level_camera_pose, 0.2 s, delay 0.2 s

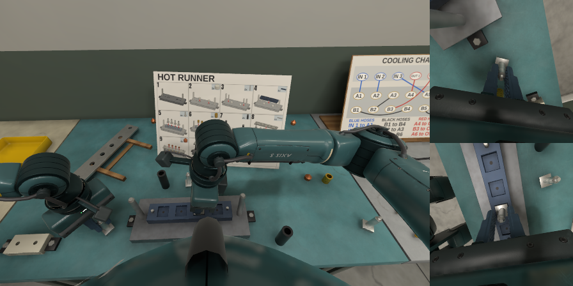R -42 412 203, -20 98 0, -3 0 100, 23. L -283 463 174, 0 100 0, -60 0 -80, 13. Base. Camera 507, 0 71 70, 100 0 0
R490603301480598500497500600023 L429616294500600500440500420013 B500500500

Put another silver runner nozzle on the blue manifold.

R493591301481598500499500600032 L430612295500600500442500418000
